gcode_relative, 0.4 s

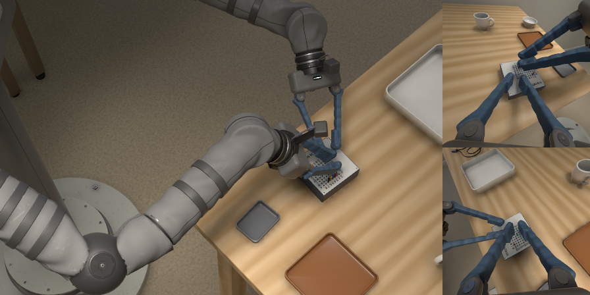R 731 -81 76, 66 23 -71, 33 -94 0, 10. L 730 -30 53, 24 -81 -54, -96 -28 0, 14. Camera 564 -750 1315, -4 49 -87, 100 4 -2

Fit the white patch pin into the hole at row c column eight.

T1 G91 G1 X13.5 Y-5.1 Z0.4 A-0.6 B2.5 C-7.3 S10.0
T2 G91 G1 X0.0 Y0.0 Z0.0 A0.0 B0.0 C0.0 S13.9
